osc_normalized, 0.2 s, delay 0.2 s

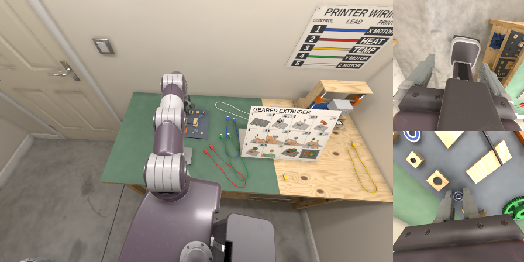R 157 -706 872, -1 0 -100, 42 91 -1, 21. L 387 145 1072, 0 0 -100, 0 -100 0, 94. Base. Head -79 58. Camera -46 -71 1702, 10 -52 -85, -98 -18 0

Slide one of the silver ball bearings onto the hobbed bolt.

[0.002, 0.011, 0.085, 0.000, 0.000, 0.000, 1.00, 0.000, 0.000, 0.000, 0.000, 0.000, 0.000, -1.00, 0.000, 0.000, 0.000, 0.000, 0.000]
